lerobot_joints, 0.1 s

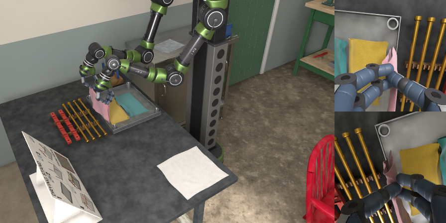R joints -5 19 99 -11 -80 -164, 628 -195 956, 0 0 -100, -98 22 0, 0, tips 0 6 141, 12 17 145, -12 16 145. L joints -25 25 91 -15 -78 -159, 623 4 960, 0 0 -100, 100 -2 0, 0, tips 0 3 141, 12 -4 142, -12 1 146. Torso joints 654. Base. Camera 1124 1300 1918, -46 -65 -61, -81 58 0
{"right_j1.pos": -5.1, "right_j2.pos": 19.0, "right_j3.pos": 99.1, "right_j4.pos": -11.5, "right_j5.pos": -79.6, "right_j6.pos": -164.3, "right_grip.pos": 0, "right_thumb_x.pos": 0.0, "right_thumb_y.pos": 5.6, "right_thumb_z.pos": 140.7, "right_index_x.pos": 11.5, "right_index_y.pos": 16.6, "right_index_z.pos": 145.3, "right_middle_x.pos": -11.5, "right_middle_y.pos": 16.4, "right_middle_z.pos": 145.0, "left_j1.pos": -24.5, "left_j2.pos": 24.6, "left_j3.pos": 91.1, "left_j4.pos": -14.8, "left_j5.pos": -78.3, "left_j6.pos": -158.6, "left_grip.pos": 0, "left_thumb_x.pos": 0.0, "left_thumb_y.pos": 3.0, "left_thumb_z.pos": 140.8, "left_index_x.pos": 11.5, "left_index_y.pos": -3.8, "left_index_z.pos": 141.8, "left_middle_x.pos": -11.5, "left_middle_y.pos": 0.9, "left_middle_z.pos": 145.6, "t1.pos": 653.8, "forward.pos": 0.0, "left.pos": 0.0, "turn_left.pos": 0.0}

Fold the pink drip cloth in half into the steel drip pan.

{"right_j1.pos": -5.4, "right_j2.pos": 16.4, "right_j3.pos": 99.1, "right_j4.pos": -12.0, "right_j5.pos": -75.7, "right_j6.pos": -163.3, "right_grip.pos": 0, "right_thumb_x.pos": 0.0, "right_thumb_y.pos": 19.2, "right_thumb_z.pos": 131.0, "right_index_x.pos": 11.5, "right_index_y.pos": 0.8, "right_index_z.pos": 139.0, "right_middle_x.pos": -11.5, "right_middle_y.pos": 1.4, "right_middle_z.pos": 139.0, "left_j1.pos": -24.9, "left_j2.pos": 22.4, "left_j3.pos": 90.8, "left_j4.pos": -15.9, "left_j5.pos": -75.1, "left_j6.pos": -157.6, "left_grip.pos": 0, "left_thumb_x.pos": 0.0, "left_thumb_y.pos": -10.8, "left_thumb_z.pos": 133.0, "left_index_x.pos": 11.5, "left_index_y.pos": 1.3, "left_index_z.pos": 139.8, "left_middle_x.pos": -11.5, "left_middle_y.pos": 18.9, "left_middle_z.pos": 135.4, "t1.pos": 653.8, "forward.pos": -0.1, "left.pos": 0.1, "turn_left.pos": 0.0}
